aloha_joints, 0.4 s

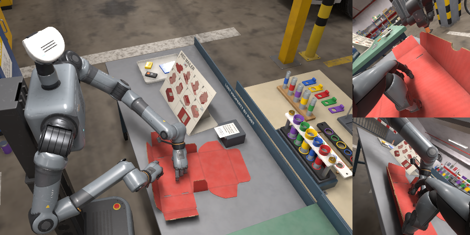R joints -26 30 -17 135 42 -55 -24, 380 -148 109, 10 19 -98, 69 70 20, 30, tips 17 14 108, 27 78 109, 6 44 75, -13 41 66. L joints 41 17 -60 75 68 -53 -38, 504 -86 18, -5 0 -100, -6 100 0, 39, tips 16 -8 124, 27 -82 125, 6 -44 75, -13 -40 67. Torso joints 766. Base. Camera 327 -996 1353, 13 69 -71, 98 -19 0
[0.707, 0.293, -1.048, 1.301, 1.187, -0.917, -0.670, 0.40, 0.016, -0.008, 0.124, 0.027, -0.082, 0.125, 0.006, -0.044, 0.075, -0.013, -0.040, 0.067, -0.449, 0.528, -0.294, 2.349, 0.731, -0.962, -0.425, 0.31, 0.017, 0.014, 0.108, 0.027, 0.078, 0.109, 0.006, 0.044, 0.075, -0.013, 0.041, 0.066, 0.766, 0.000, 0.000, 0.000]

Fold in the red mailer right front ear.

[0.687, 0.290, -1.049, 1.273, 1.203, -0.897, -0.699, 0.40, 0.023, -0.005, 0.124, 0.027, -0.078, 0.126, 0.006, -0.044, 0.075, -0.013, -0.040, 0.067, -0.452, 0.550, -0.236, 2.384, 0.700, -1.069, -0.308, 0.31, 0.017, 0.014, 0.108, 0.026, 0.077, 0.109, 0.006, 0.044, 0.075, -0.013, 0.041, 0.066, 0.765, 0.000, 0.000, 0.000]
